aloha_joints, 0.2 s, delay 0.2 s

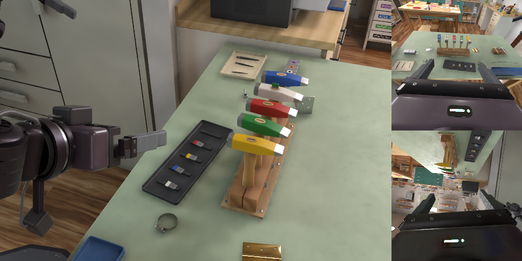R joints 76 127 -67 132 -29 34 -106, 410 -351 344, 69 53 -48, -68 70 -21, 110. L joints 17 44 21 144 -81 -5 -88, 432 138 347, 64 -67 -38, -72 -69 0, 110. Torso joints 708. Camera 366 -808 716, 24 73 -64, 94 -34 -3
[0.296, 0.766, 0.362, 2.513, -1.419, -0.089, -1.527, 1.00, 1.329, 2.219, -1.166, 2.301, -0.501, 0.597, -1.852, 1.00, 0.708]

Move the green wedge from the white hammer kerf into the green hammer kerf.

[0.292, 0.763, 0.362, 2.511, -1.418, -0.092, -1.533, 1.00, 1.321, 2.176, -1.145, 2.306, -0.521, 0.538, -1.767, 0.64, 0.708]
